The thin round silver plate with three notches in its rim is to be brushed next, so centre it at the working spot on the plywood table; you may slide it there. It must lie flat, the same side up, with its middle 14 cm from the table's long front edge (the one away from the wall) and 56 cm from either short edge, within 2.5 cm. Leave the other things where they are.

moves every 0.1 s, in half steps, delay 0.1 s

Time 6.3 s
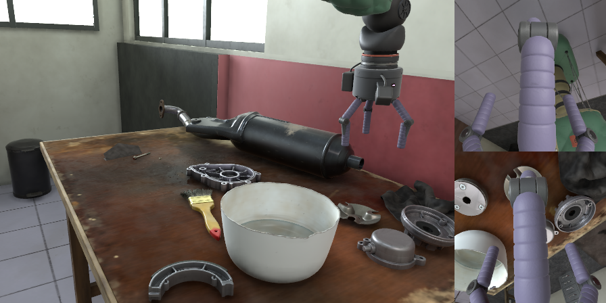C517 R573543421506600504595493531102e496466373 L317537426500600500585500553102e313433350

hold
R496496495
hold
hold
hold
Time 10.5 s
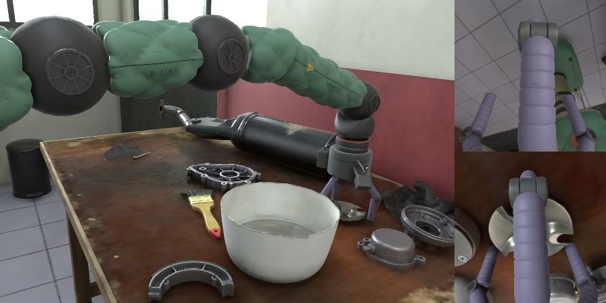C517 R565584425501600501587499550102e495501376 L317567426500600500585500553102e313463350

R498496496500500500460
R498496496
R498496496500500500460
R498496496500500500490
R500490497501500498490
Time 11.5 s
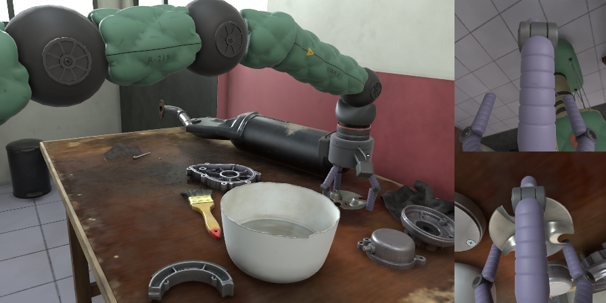C517 R565573425502600501587498550091e493492375 L317567426500600500585500553102e313463350

R477444500
R483470499
hold
hold
R500496497
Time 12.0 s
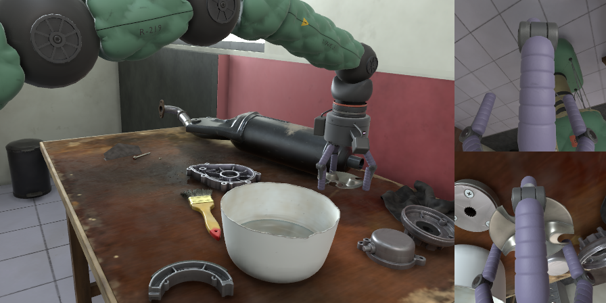C517 R562567425501600501587498550091e491486375 L317567427500600500585500553102e313463350

hold
R492494497
R476494499
R451492505
R420488509
R395488512
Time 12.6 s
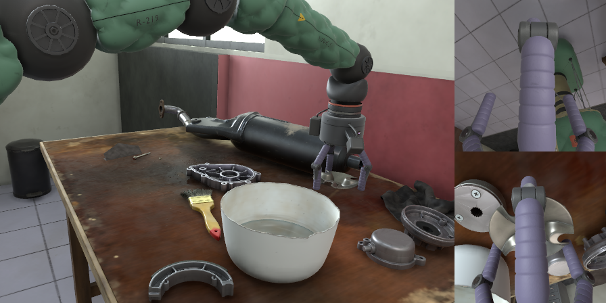C517 R556566426502600501587498550091e487477374 L317567426500600500585500553102e313463350

R379490512
R375492514
R373494513
R373496513
R373496513
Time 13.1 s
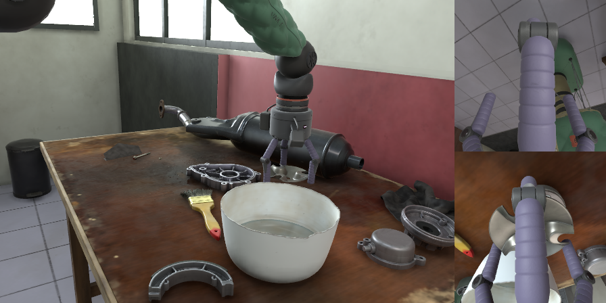C517 R529565429502600501587498550091e474459373 L317567427500600500585500553102e313463350

R372496515
R372494515
R372494515
R373496513
R373496513
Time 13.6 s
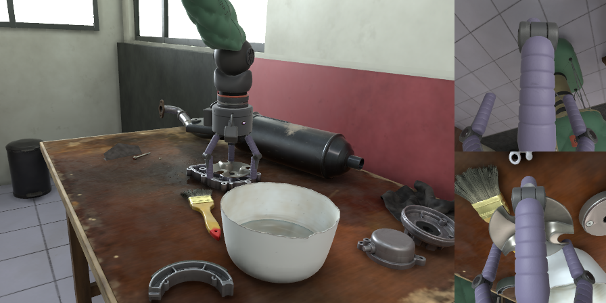C517 R499565433502600501587498550091e462450372 L317567426500600500585500553102e313463350

R375496514
R374496516
R372496515
R375500514
R379508512
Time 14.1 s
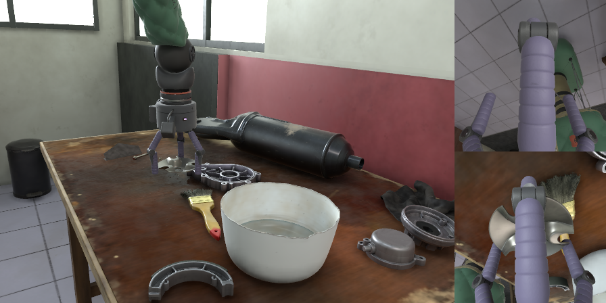C517 R470566437502600501587498550091e453446372 L317567426500600500585500553102e313463350

R396524510
R427548506
R459566504
R484568501
R496558499
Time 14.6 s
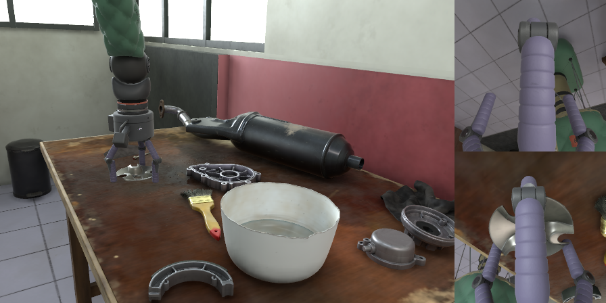C517 R452576440502600501587498550091e450451380 L317567427500600500585500553102e313463350

R500540497
R500526497
hold
R500502497
hold
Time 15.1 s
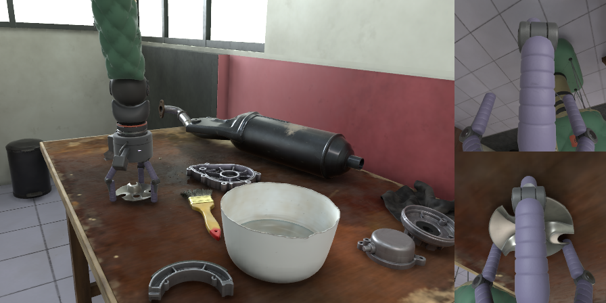C517 R452584440501600501587498550091e450455383 L317567426500600500585500553102e313462350

hold
hold
R500496497500502500511
hold
R500496497500500500500
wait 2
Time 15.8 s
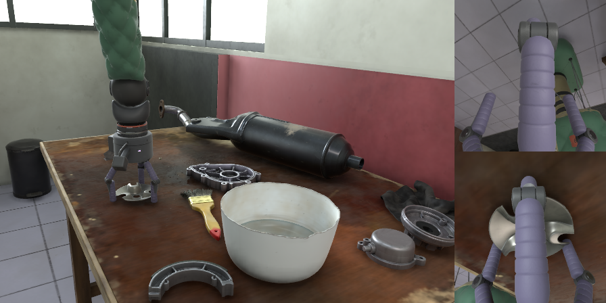C517 R452584439501600501587499550095e450455383 L317567427500600500585500553102e313463350

hold
hold
R498482499
R500464497
R501432496
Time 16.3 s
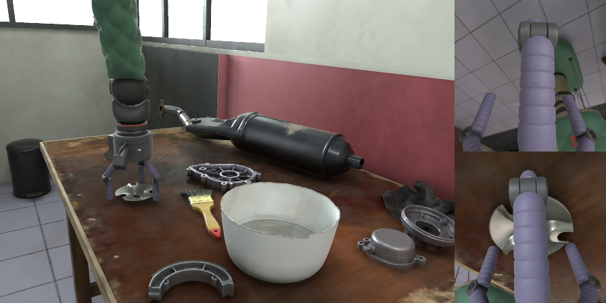C517 R452581440501600501587498550102e450454381 L317567427500600500585500553102e313463350

R504406488
R516388477
R529388459
R544406440
R555426429
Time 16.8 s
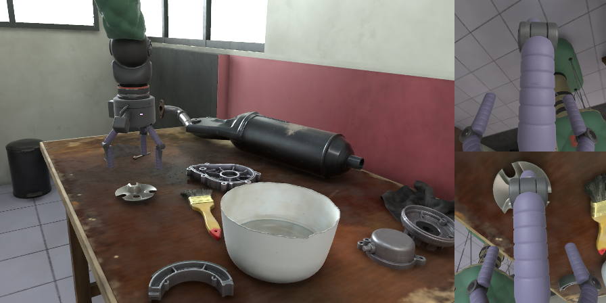C517 R456559433501600502587498550102e449440366 L317567426500600500585500553102e313463350

R553452432
R542470446
R525484468
hold
R502496494
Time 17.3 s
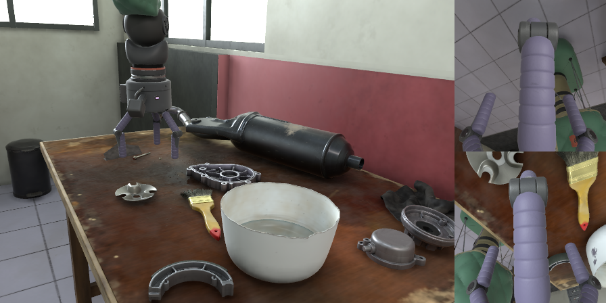C517 R465553423501600501587498550102e449435357 L317567426500600500585500553102e313463350

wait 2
R500496497
hold
R501496498
hold
R501496498
hold
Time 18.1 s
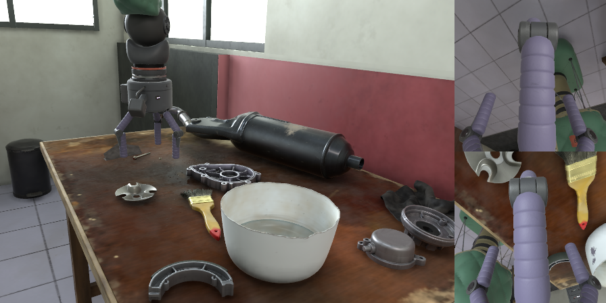C517 R465553423501600501587498550102e449435356 L317567426500600500585500553102e313463350

hold
hold
hold
hold
hold
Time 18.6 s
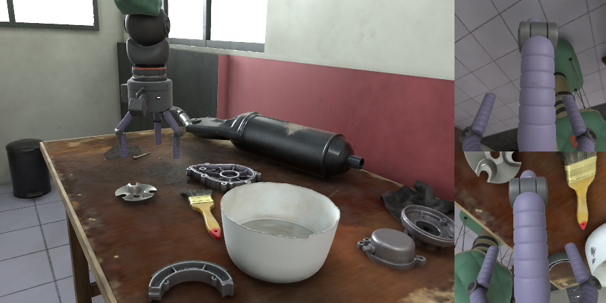C517 R465553423501600501587498550102e449435357 L317567426500600500585500553102e313463350

hold
hold
hold
hold
hold
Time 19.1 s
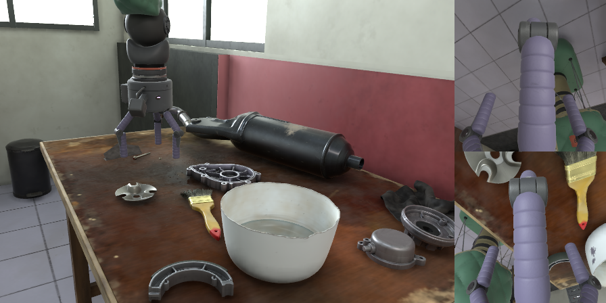C517 R465553423501600501587498550102e449435357 L317567426500600500585500553102e313463350

done
